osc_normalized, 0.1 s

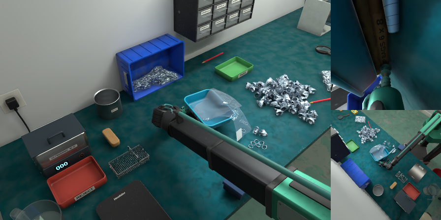R 777 459 14, 71 -52 -47, -39 26 -88, 40. Camera -62 425 798, 73 12 -68, 13 -99 -4

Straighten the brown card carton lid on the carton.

[-0.050, 0.038, 0.006, 0.000, 0.000, 0.000, -1.00]
